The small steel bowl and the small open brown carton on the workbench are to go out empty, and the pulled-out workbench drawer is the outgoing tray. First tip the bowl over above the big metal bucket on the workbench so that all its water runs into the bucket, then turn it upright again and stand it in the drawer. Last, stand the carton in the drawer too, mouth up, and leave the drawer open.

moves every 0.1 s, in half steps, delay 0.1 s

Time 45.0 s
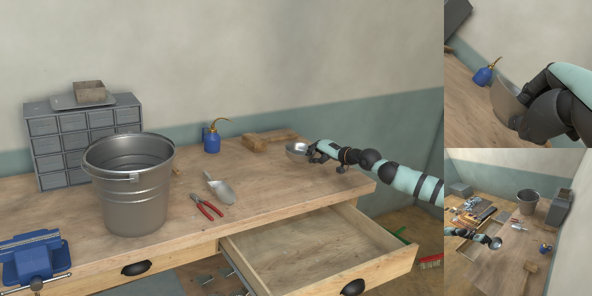C526 R592657559460577550445437554000t515543623i521557625m505555625r488543555l472540550e688641463

R452504466498464502500
R433494470498468500500
R414478479500476500500
R403464486500484500500
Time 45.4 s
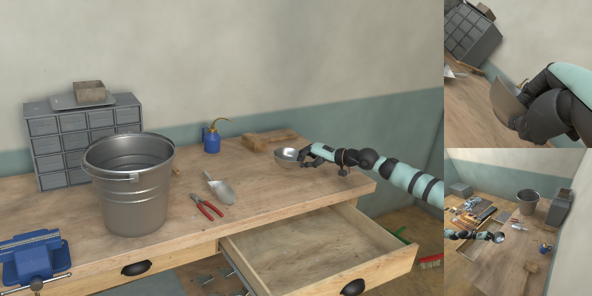C526 R581658551448577537432437538000t515543623i521557625m505555625r488543555l472540550e682642465

R399454486500490502500
R401450482500494502500
R406448476500494502500
R408446475500494502500
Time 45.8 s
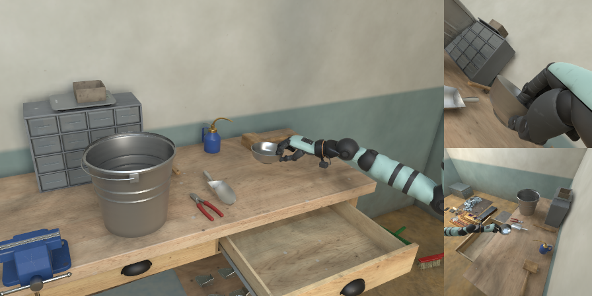C526 R557648546445577532429437532000t515543623i521557625m505555625r488543555l472540550e670644480

R411444471500494500500
R411442467500492500500
R413440467502492500500
R415438468502494500500t506533481i498478489m500478485
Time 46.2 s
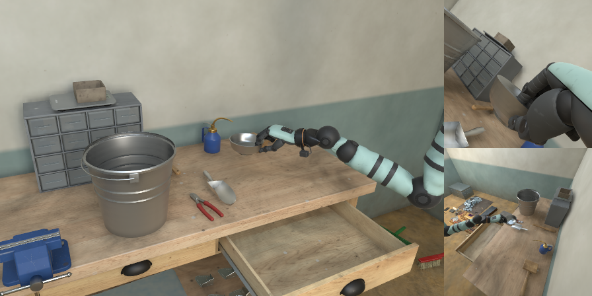C526 R537636539443577529428437528000t515543623i521557625m505555625r488543555l472540550e654642487

R416438466500494500500
R416438466500494502500
R416440464502494502500
R416442462
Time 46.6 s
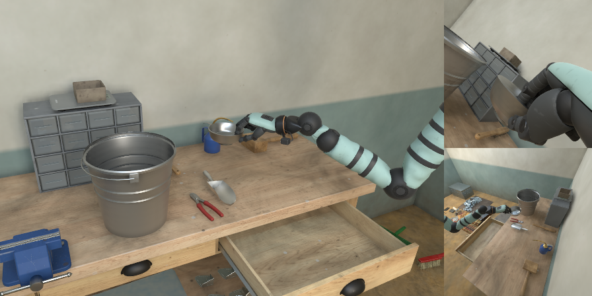C526 R518622531442577526427436525000t516543623i521557625m505554625r488543555l472540550e636637490

R414448459500498500500
R411454455
R407460456
R404468458
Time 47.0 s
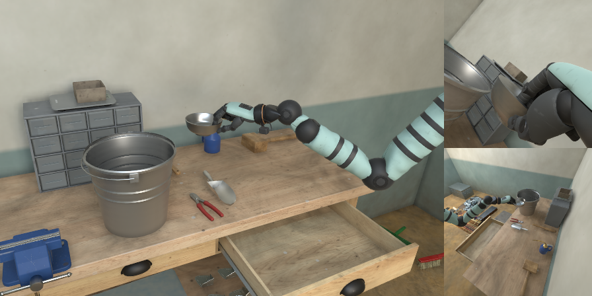C526 R501612522442577525426437523000t516543623i521557625m505554625r488543555l472540550e622630488

R402476464
R397482467502498500500
R394490475502494502500
R397498481500492504500
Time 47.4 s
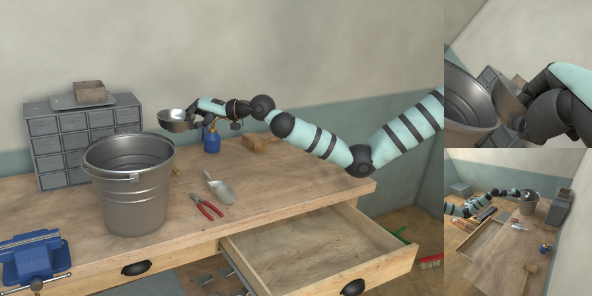C526 R476607512442577525426437522000t516543623i521557625m505554625r488543555l472540550e601612484

R413506487496490503500
R427510491494488503500
R450512496494490503500
R472508499494492503500
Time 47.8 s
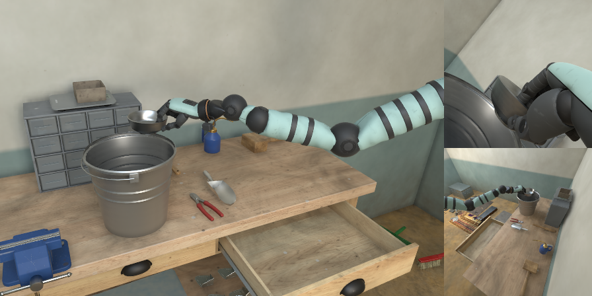C526 R458608509439577518425436519000t516543623i521557625m505554625r488543555l472540550e591598487

R488506499
Rt504533481i498478488m500479486
R500500500500498500500
hold
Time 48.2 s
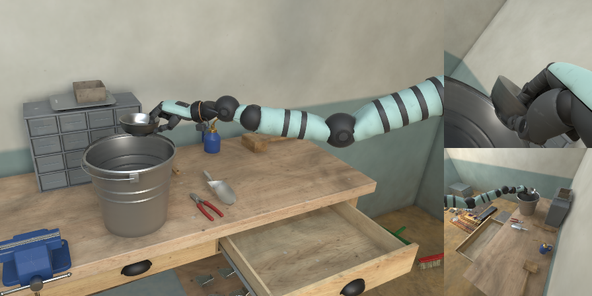C526 R455609508438577515425436518000t516543623i521557625m505554625r488543555l472540550e590596488

hold
hold
R502498498508498497500
R502498498519496494500
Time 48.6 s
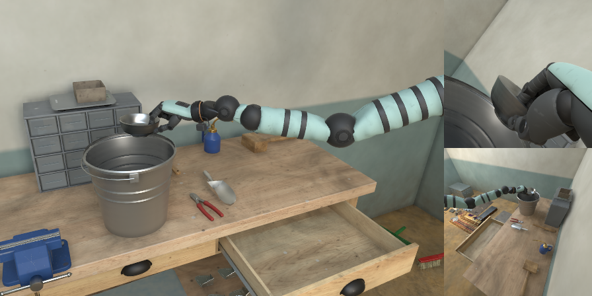C526 R456609508438577515425437517000t516543623i521557625m505554625r488543555l472540550e590596488

R502498496527492491500
R502496496532490488500
R502494498534490486500
R502494500534490486500
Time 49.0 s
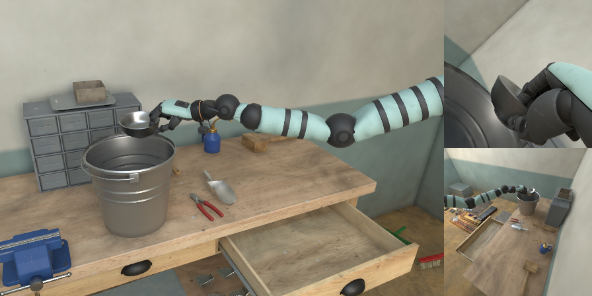C526 R457609508443577528419441499000t516543623i521557624m505554625r488543555l472540550e589595487

R502496504534490488500
R502496504534490488500
R502494504534490486500
R500492504534490486500
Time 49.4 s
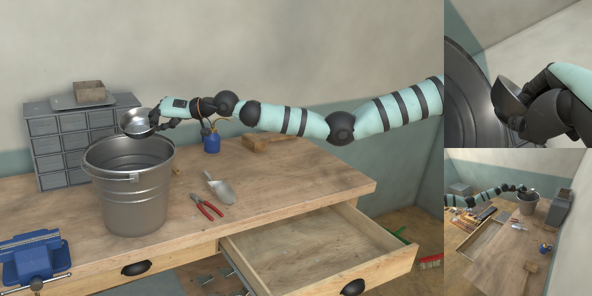C526 R457608510447573544415452478000t516543623i521556624m505554625r488543555l472540550e588594486

R497492506534488488500t504532482
R498492504534488488500
R500492504532488488500
R498492502532488488500
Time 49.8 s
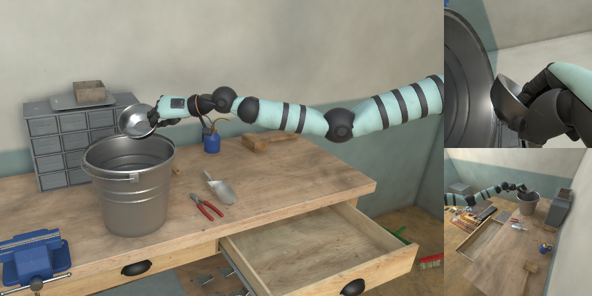C526 R457606511449564558414468460000t515543623i521556624m505554625r488543555l472540550e587591486

R498490504532488486500
R498490500532486486500
R496490500532486488500
R496492500534486488500
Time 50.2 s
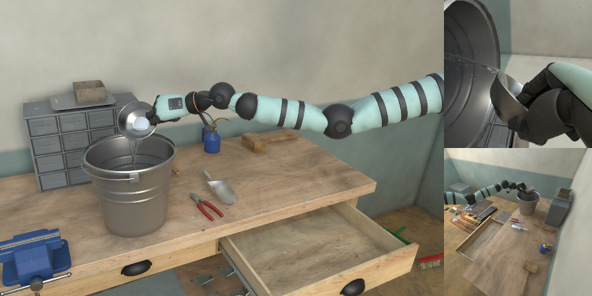C526 R456604512449554567417489446000t515543623i521556624m505554625r488543555l472540550e585588485

R496488500534486488500
R496492500532486488500
R496492500532486488500
R494490499532486488500
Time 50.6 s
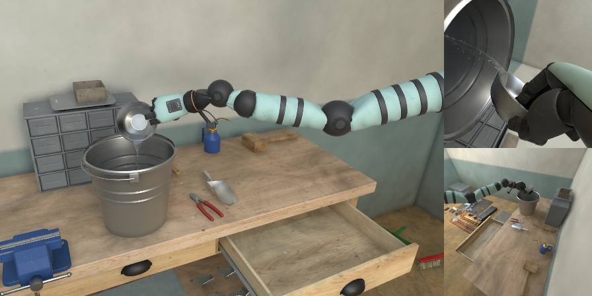C526 R455601512445540574423511437000t515542623i521555624m505554625r488543555l472540550e584585484

R494490499532486486500
R494490499532486486500
R494490497532484488500
R494490497531484490500
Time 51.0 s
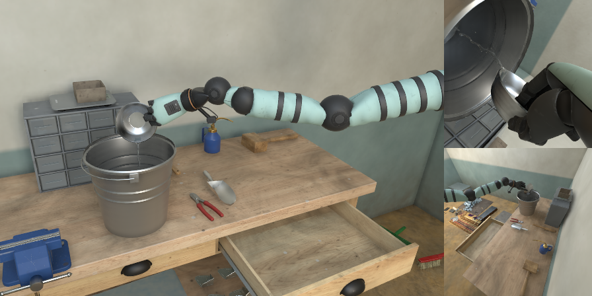C526 R454598512440527576433535435000t515542623i521555624m505554625r488543555l472540550e582581483

R496492498531484492500
R496492498531484492500
R496492498533484492500
R495490495533484492500
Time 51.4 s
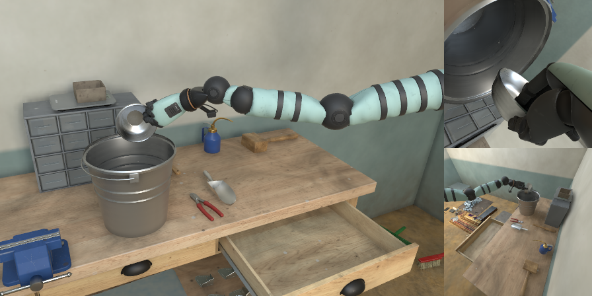C526 R453596511432512572444555438000t515542623i521555624m505554624r488543555l472540550e582581483

R495494495529486491500
R496494498525488493500
R498496498514494498500t506534481i498480490
hold
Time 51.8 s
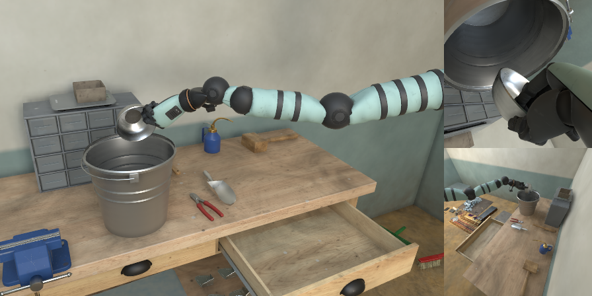C526 R452594510425501566453570446000t515542623i521555624m505554624r488543555l472540550e582580482

R500500500500500500500
hold
hold
hold
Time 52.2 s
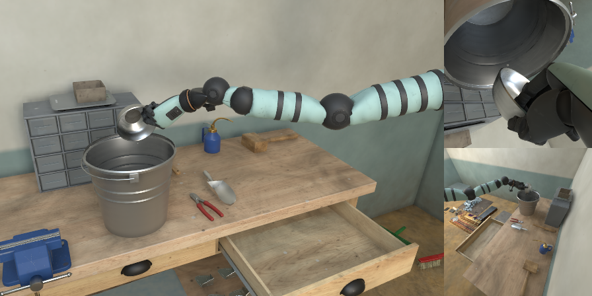C526 R452594510425501566453570446000t515542623i521555624m505554624r488543555l472540550e582580482

hold
hold
hold
hold
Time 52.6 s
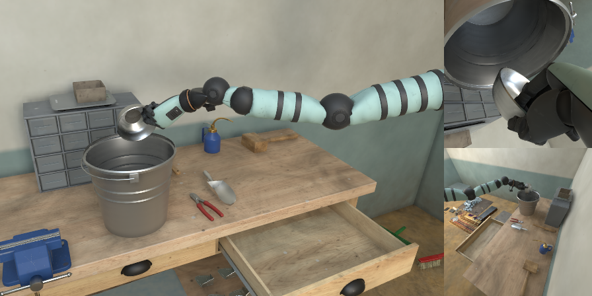C526 R452594510425501566453570446000t515542623i521555624m505554624r488543555l472540550e582580482

hold
R500500502494504501500
R502502502485508504500
R504504502477510507500
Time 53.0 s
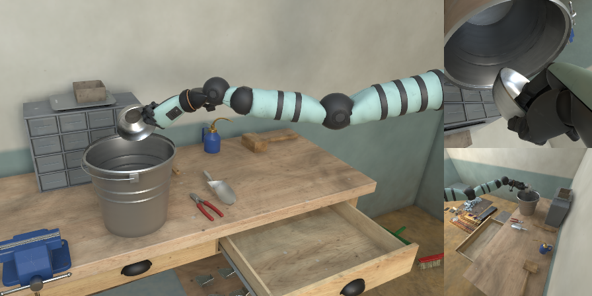C526 R452594511427503568451568445000t515542623i521555624m505554624r488543555l472540550e582580482

R505508505471514509500
R505508505469516510500
R504506502468516512500
R506508503469514510500
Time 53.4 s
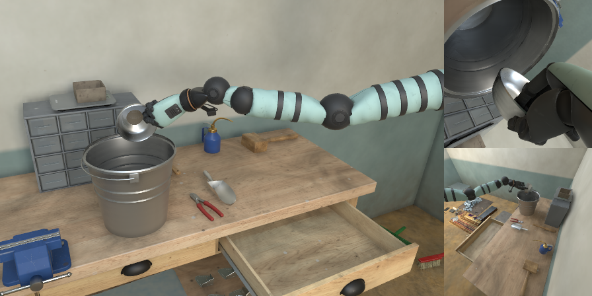C526 R453596511434514574441551437000t515542623i521555624m505554624r488543555l472540550e583581483

R505506505467514510500
R505504505466516512500
R504500502468516512500
R504498502468514512500
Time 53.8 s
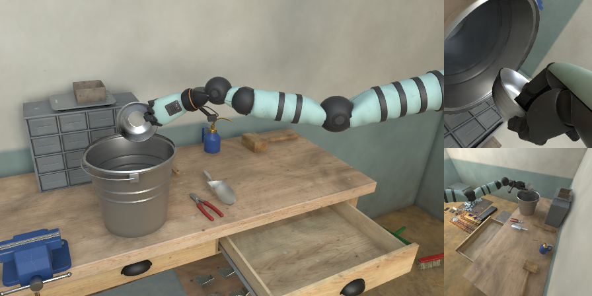C526 R454598512440527576432532434000t515542623i521555624m505554624r488543555l472540550e583583483

R505496507468514512500
R507492509468516512500
R507484507468516512500
R509472509468514512500
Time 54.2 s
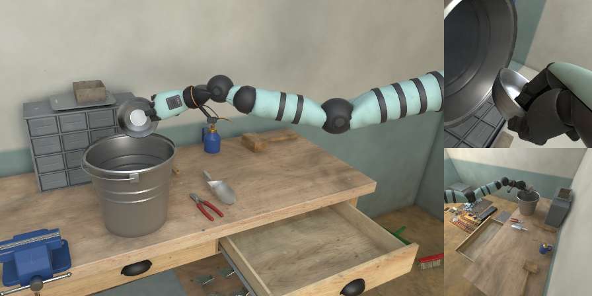C526 R456598514446540574422510438000t515542623i521555624m505554624r488543555l472540550e584585485

R512464514468514514500
R518450518468514514500
R522436519468516514500
R530424522468516514500
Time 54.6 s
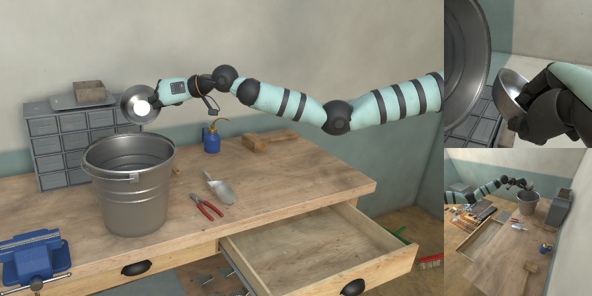C526 R460588517450555567415485449000t515542623i521555624m505554624r488543555l472540550e585587488

R538418523468514512500
R549420524468512512500
R556426521468512512500
R563448514467512510500
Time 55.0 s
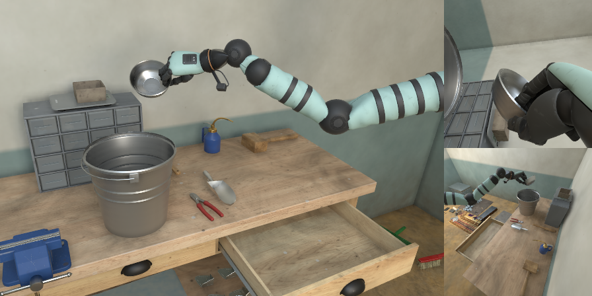C526 R469571521451566557413466464000t515542623i521555624m505553624r488543555l472540550e586589492

R565470510465512508500
R566506506465512504500
R560536501464512500500
R557566497464512498500
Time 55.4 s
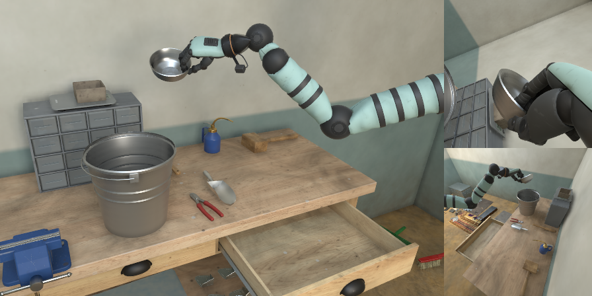C526 R483568523452577542412455483000t515542623i521555624m505553624r488543555l472540550e591597495

R553584494466512498500
R551596492470512496500
R548596490472510495500
R544596487476508495500
